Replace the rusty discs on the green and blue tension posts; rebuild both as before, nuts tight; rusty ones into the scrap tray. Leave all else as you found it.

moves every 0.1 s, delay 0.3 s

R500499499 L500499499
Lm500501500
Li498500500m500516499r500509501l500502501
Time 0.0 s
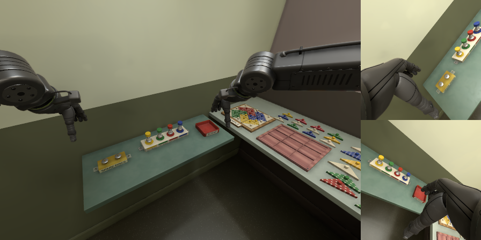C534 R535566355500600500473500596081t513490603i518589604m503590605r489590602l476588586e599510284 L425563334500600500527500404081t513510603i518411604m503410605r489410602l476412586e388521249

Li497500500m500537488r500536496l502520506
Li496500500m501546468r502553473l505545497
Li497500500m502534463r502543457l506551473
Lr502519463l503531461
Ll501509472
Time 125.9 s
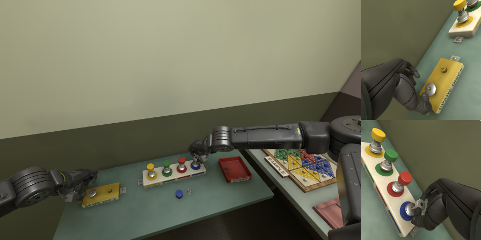C534 R517621354500600500438500578009t515524590i515553592m505538554r492535548l482535544e597553308 L418624323500600500486500401023t513486590i514436592m505463562r492466555l482467550e374563238

R501507499
R500507499
R500507499
R500506499
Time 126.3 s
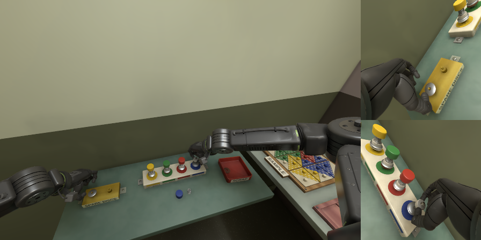C534 R517624354500600500438500578009t515524590i515553591m505538554r492535548l482535544e597554308 L418624323500600500486500401023t513486590i514436592m505463562r492466555l482467550e374563238

R500507499e496499503
R500506499e496500503
R500505499
hold
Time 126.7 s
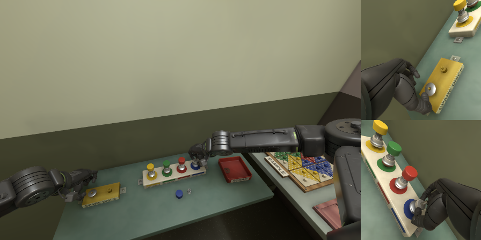C534 R517626354500600500438500578009t515524590i515553591m505538554r492535548l482535544e597555308 L418624323500600500486500401023t513486590i514436592m505463562r492466555l482467550e374563238

hold
hold
hold
Rt500502499i500498499
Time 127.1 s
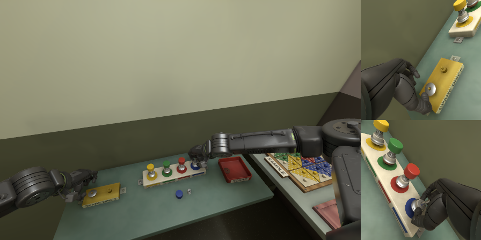C534 R517628354500600500438500578009t515524590i515553591m505538554r492535548l482535544e596555309 L418625323500600500486500401023t513486590i514436592m505463562r492466555l482467550e374563238

Rt500500501i500499500
Rt500499500i500501500
Rt500498500i500502500
Rt500497500i500502500
Rt500496500i500503500
Rt499493501i499506500m500500502r500499502l500500501
Rm500501504r500498503l501498503
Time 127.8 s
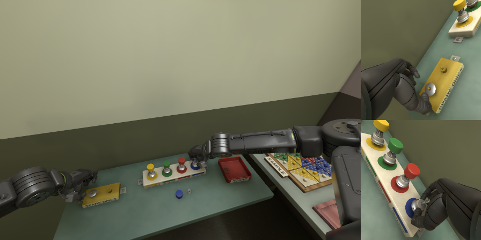C534 R517628354500600500438500578011t514522590i515555591m505538554r492535548l482535544e596555309 L418625323500600500486500401023t513486590i514436592m505463562r492466555l482467550e374563238

Rt499498500m500499507r500499505
Rt500501500m500500506l500499502
R500495499m500500505r500501503l500500501
R500489499m500500503r500500502l500500501
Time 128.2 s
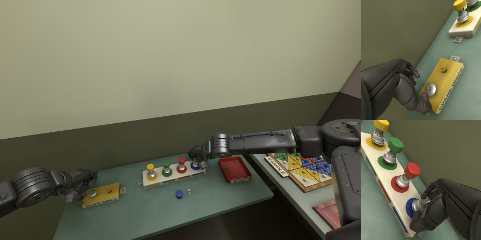C534 R517628354500600500438500578021t514516591i514561591m505538557r492534551l482534546e596555309 L418625323500600500486500401023t513486590i514436592m505463562r492466555l482467550e374563238

R501480500t500501500m500499501l500500501
R501472500l500500501
R500468499r500500501l500500501
R500469499l500500501
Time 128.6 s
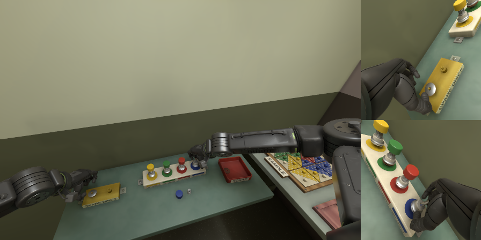C534 R517627354500600500438500578019t514517591i514561591m505537563r492534555l482533547e596555309 L418625323500600500486500401023t513486590i514436592m505463562r492466555l482467550e374563238

R500475499l500500501
Rl500500501
R500493499
Rl501500501
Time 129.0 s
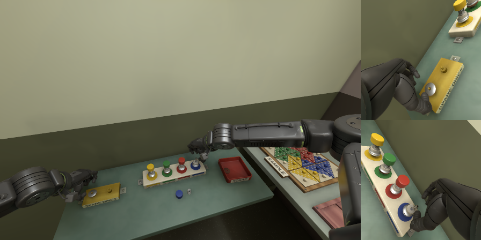C534 R517617355500600500438500578018t514518591i514561591m505536563r492534556l482533549e598551307 L418625323500600500486500401023t513486590i514436592m505463562r492466555l482467550e374563238

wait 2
Rt500499501i500501502
Rt501495506i500507508m500501509
Rt500486513i501517513m499512529
Rt500477511i503523510m499537539
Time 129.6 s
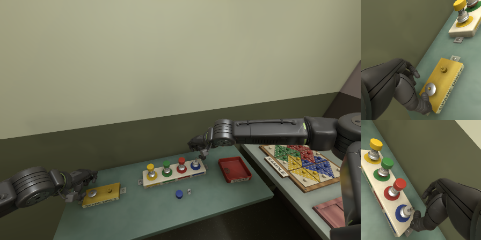C534 R517614355500600500438500578018t514518591i514561591m505536563r492534556l483533550e598550307 L418625323500600500486500401023t513486590i514436592m505463562r492466555l482467550e374563238

Rt500477505i506518504m500549530
Rt499486500m501540513
Rt499494499i503503499m501521501
Ri501501500
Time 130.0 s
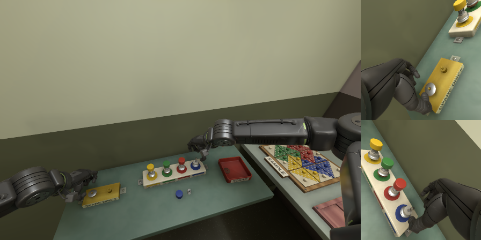C534 R517614355500600500438500578048t514504603i515580605m504548593r492534556l483533550e598550307 L418625323500600500486500401023t513486590i514436592m505463562r492466555l482467550e374563238

hold
Rm500501500
hold
hold
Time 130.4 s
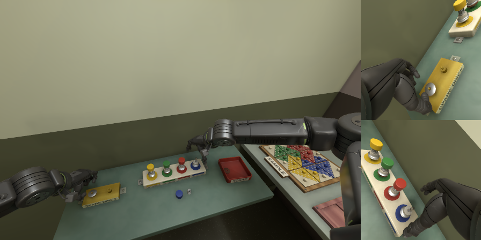C534 R517614355500600500438500578081t513490603i519589604m505589605r492534556l483533550e598550307 L418625323500600500486500401023t513486590i514436592m505463562r492466555l482467550e374563238

R500497498t500509501i500496501m500495500
R500495497t500515501i500491501m500489500
R499493494t500516501i500487500m500487500
R498493491t500514500i500488500m500487500
R497495487t500514500i500489500m500488500
R496498484t500513500i500488500m500488500e499498500
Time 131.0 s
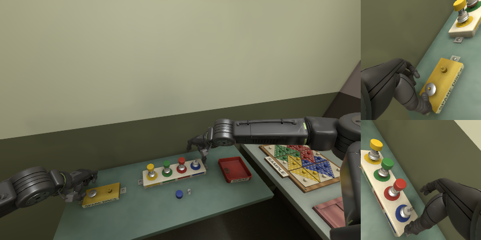C534 R517614354500600500438500578074t513498604i519584605m505584605r492534556l483533550e598550306 L418625323500600500486500401023t513486590i514436592m505463562r492466555l482467550e374563238

R495501481t500505500i500488500m500488500e499498500
R494504478t500503500i500490500m500490500
R493506476t500502500i500495500m500495500
R493508475i500497500m500497500
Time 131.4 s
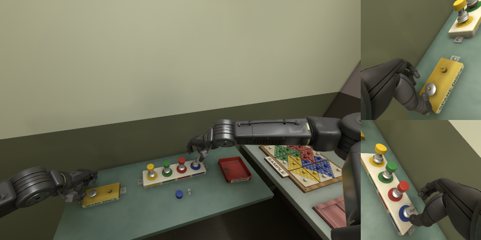C534 R516612351500600500438500578040t513515604i519568605m505568605r492534556l483533550e599549306 L418625323500600500486500401023t513486590i514436592m505463562r492466555l482467550e374563238

R493510475
R493511475t500506499i500496499m500496499r500500498l500500498
R493512476t500501500i500499500m501500500r499500500l499500500
R494513476i500501500l500500501
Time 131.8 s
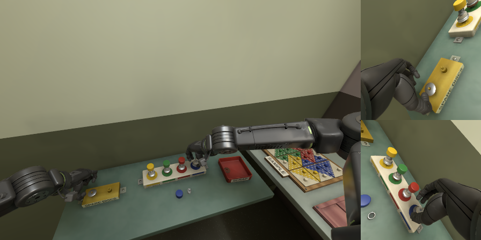C534 R514614344500600500438500578028t513519604i519559605m505559605r492534556l483533550e599549306 L418624323500600500486500401023t513486590i514436592m505463562r492466555l482467550e374563238

R494513478m500502501r500500501
R494514479
R495514482
R496514484
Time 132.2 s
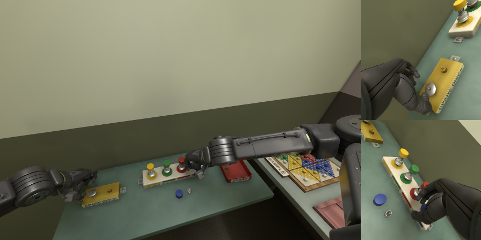C534 R512618336500600500438500578024t513521604i519557605m506558605r491534555l482533550e598552307 L418624323500600500486500401023t513486590i514436592m505463562r492466555l482467550e374563238

R497514487
R498514489e494506505
R499515493
R499515495
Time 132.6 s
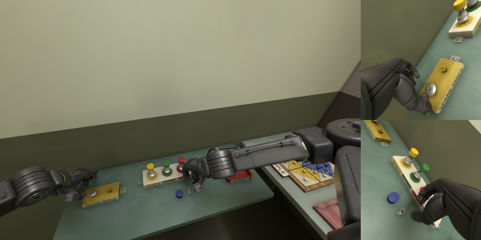C534 R510622330500600500438500578026t513520604i520558605m505559606r492534556l482533550e597555308 L418624323500600500486500401023t513486590i514436592m505463562r492466555l482467550e374563238

R500512497
hold
hold
hold
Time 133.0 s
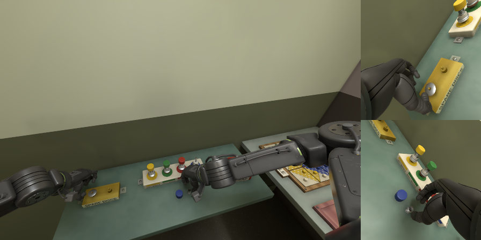C534 R509628327500600500438500578026t513520604i520558605m505559606r492534556l482533550e595557309 L418624323500600500486500401023t513486590i514436592m505463562r492466555l482467550e374563238

hold
R500503500
R499507500
R499510500
R500511500
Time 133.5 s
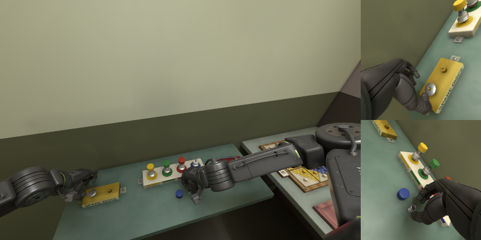C534 R509629327500600500438500578026t513520604i520558605m505559606r492534556l482533550e595558310 L418624323500600500486500401023t513486590i514436592m505463562r492466555l482467550e374563238

R500511500
R500509499
R500506499
hold
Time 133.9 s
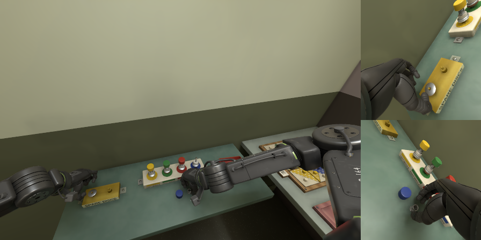C534 R509632327500600500438500578026t513520604i520558605m505559606r492534556l482533550e594560310 L418624323500600500486500401023t513486590i514436592m505463562r492466555l482467550e374563238

hold
Rt500503500i500498500m500497500
Rt500505500i500496500m500494500
Ri500496500
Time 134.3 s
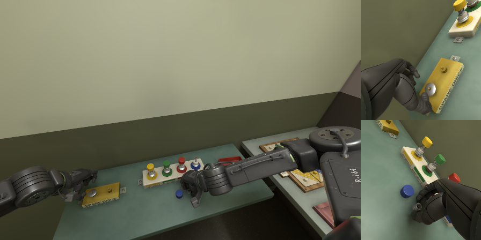C534 R509635327500600500438500578026t513520604i520558605m505559606r492534556l482533550e594562310 L418624323500600500486500401023t513486590i514436592m505463562r492466555l482467550e374563238

Rt500504500i500495500m500494500
Rt500504500i500495500m500495500
Rt500504500i500495500
Rt500501500i500499500m500498499
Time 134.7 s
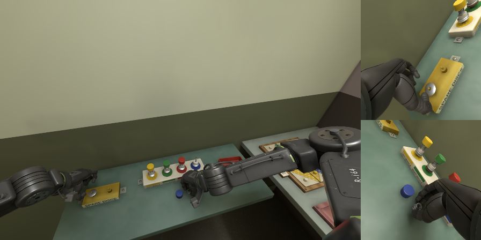C534 R509635327500600500438500578017t513525604i520555605m505553606r492534556l482533550e594562310 L418624323500600500486500401023t513486590i514436592m505463562r492466555l482467550e374563238

Rt500505498i500498499m500496498r500500498l500500498
hold
Rt500506498i500497499r500500497l500500498
Rt500505499l500500498
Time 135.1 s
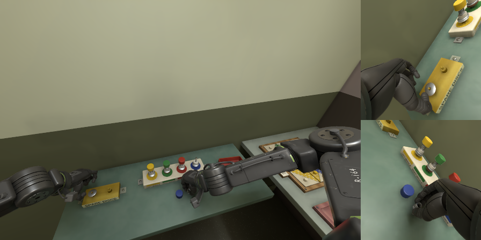C534 R509635327500600500438500578010t513527605i520550605m505549605r492534556l482533550e594562310 L418624323500600500486500401023t513486590i514436592m505463562r492466555l482467550e374563238

Rr500500498
Rr500500498l500500498
hold
hold
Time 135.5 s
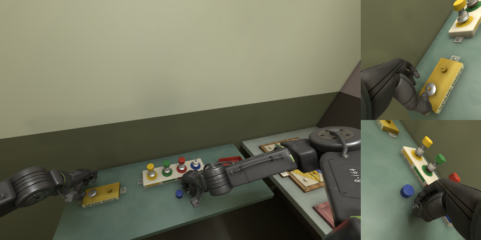C534 R509635327500600500438500578008t513528604i520550605m505549605r492534553l482533547e594562310 L418624323500600500486500401023t513486590i514436592m505463562r492466555l482467550e374563238

Rm500497499r500501499l500501499
hold
hold
hold
R501495500
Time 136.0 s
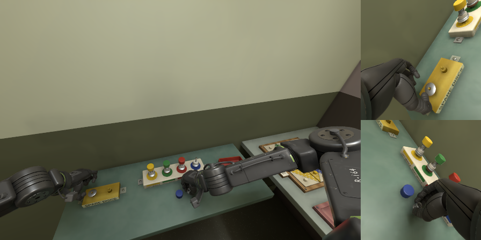C534 R509635327500600500438500578008t513528604i520550605m505549605r492534551l482534545e594562310 L418624323500600500486500401023t513486590i514436592m505463562r492466555l482467550e374563238

R501488500
R502479505
R504471513
R507465524e507476494
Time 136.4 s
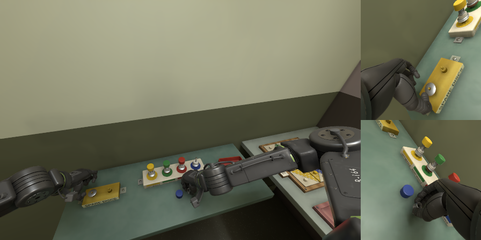C534 R509634327500600500438500578008t513528604i520550605m505549605r492535550l482534545e594562310 L418624323500600500486500401023t513486590i514436592m505463562r492466555l482467550e374563238

R511462533e507474493
R513462540e507473493
R514464543e507478493
R514469543
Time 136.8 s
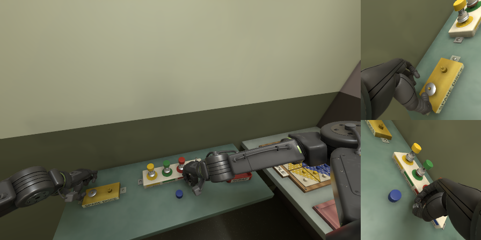C534 R510625333500600500438500578008t513528604i520550605m505549605r492535550l482534545e596557309 L418624323500600500486500401023t513486590i514436592m505463562r492466555l482467550e374563238

R513477540
R510487532
R507498522
R504504512
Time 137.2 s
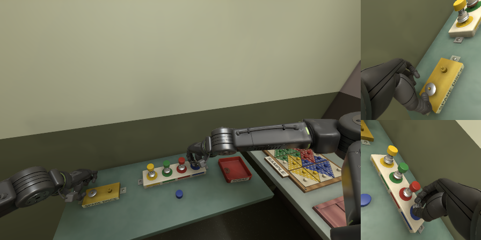C534 R515614347500600499438500578008t513528604i520550605m505549605r492535550l482534545e598549306 L418624323500600500486500401023t513486590i514436592m505463562r492466555l482467550e374563238

hold
hold
R501501500
hold
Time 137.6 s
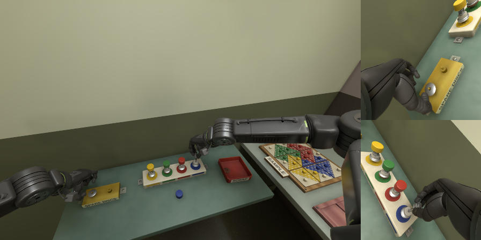C534 R517613354500600499438500578008t513528604i520550605m505549605r492535550l482534545e598548306 L418624323500600500486500401023t513486590i514436592m505463562r492466555l482467550e374563238

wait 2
R501500498
R501501498
R501503498
R500505499
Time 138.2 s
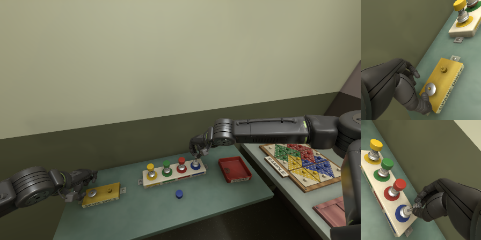C534 R517614354500600500438500578008t513528604i520550605m505549605r492535550l482534545e598549307 L418624323500600500486500401023t513486590i514436592m505463562r492466555l482467550e374563238

R500506499
R500507499
R500507499
R500507499
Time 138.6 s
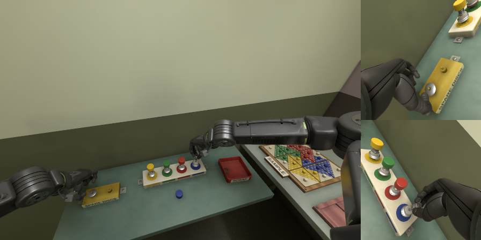C534 R517615354500600500438500578008t513528604i520550605m505549605r492535550l482534545e598549307 L418624323500600500486500401023t513486590i514436592m505463562r492466555l482467550e374563238

R501507499
R501507499
R501507499
R500507499
